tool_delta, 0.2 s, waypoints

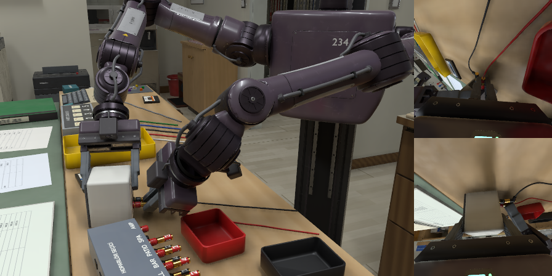R -175 303 633, 10 71 -70, 99 0 14, 75. L -103 337 627, -54 71 46, 11 60 -79, 8. Camera 368, 0 32 95, 100 0 0

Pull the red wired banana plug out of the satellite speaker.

R500500500500500500485 L501501499500500500492
